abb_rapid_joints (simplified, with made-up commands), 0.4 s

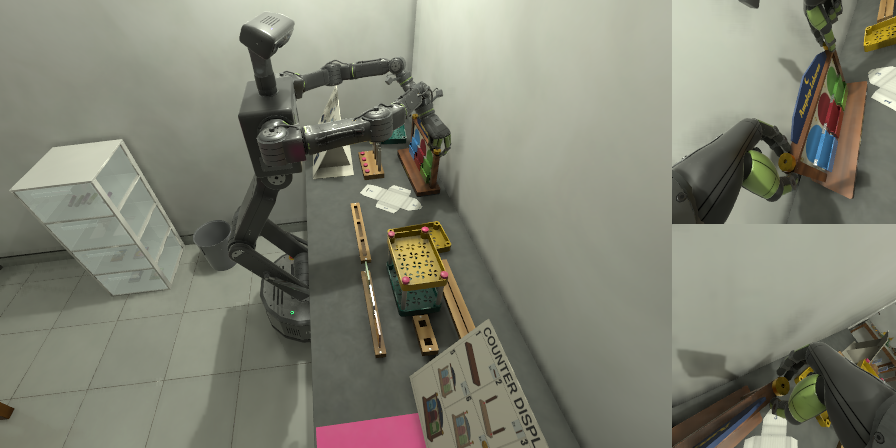R joints 92 -5 -96 49 60 -99 108, 618 -28 206, -1 -1 -100, 56 -83 0, 33, tips 15 23 124, 24 71 126, 7 71 125, -9 40 62, -22 40 57. L joints 75 48 -67 74 90 -63 -21, 608 269 207, 1 -1 -100, -75 67 -1, 33, tips 15 -23 124, 24 -71 125, 6 -71 125, -10 -41 64, -22 -40 58. Torso joints 453. Base. Camera 188 -1118 925, 1 72 -69, 99 -9 -8
T_ROB_R: MoveAbsJ [91.8,-4.7,-95.9,49.1,60.3,-99.3,107.7], v10, fine, tool0;
T_ROB_R: g_MoveTo 33.1;
T_ROB_R: Set_thumb [14.8,22.6,124.4];
T_ROB_R: Set_index [23.6,70.7,125.8];
T_ROB_R: Set_middle [6.6,70.9,125.5];
T_ROB_R: Set_ring [-9.4,40.2,62.1];
T_ROB_R: Set_little [-21.5,39.5,57.4];
T_ROB_L: MoveAbsJ [75.5,48.3,-66.7,74.1,89.9,-63.5,-21.0], v10, fine, tool0;
T_ROB_L: g_MoveTo 32.6;
T_ROB_L: Set_thumb [15.4,-23.3,124.0];
T_ROB_L: Set_index [23.6,-70.7,125.0];
T_ROB_L: Set_middle [6.3,-71.0,125.3];
T_ROB_L: Set_ring [-9.7,-40.6,63.6];
T_ROB_L: Set_little [-21.5,-39.6,58.0];
Set_torso [452.8];
Set_base [0.0,0.0,0.0];

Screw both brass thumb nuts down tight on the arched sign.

T_ROB_R: MoveAbsJ [92.3,2.6,-95.5,61.5,58.5,-92.8,99.1], v150, fine, tool0;
T_ROB_R: g_MoveTo 32.6;
T_ROB_R: Set_thumb [14.8,22.7,124.7];
T_ROB_R: Set_index [23.6,70.6,125.8];
T_ROB_R: Set_middle [6.5,71.0,125.4];
T_ROB_R: Set_ring [-9.5,40.0,65.2];
T_ROB_R: Set_little [-21.4,39.2,59.7];
T_ROB_L: MoveAbsJ [76.3,50.3,-69.7,82.0,77.0,-61.2,4.5], v80, fine, tool0;
T_ROB_L: Set_thumb [15.2,-23.2,124.0];
T_ROB_L: Set_index [23.6,-70.3,125.1];
T_ROB_L: Set_middle [6.3,-70.3,125.3];
T_ROB_L: Set_ring [-9.6,-40.6,64.8];
T_ROB_L: Set_little [-21.5,-39.6,59.0];
Set_base [-0.1,0.0,0.0];
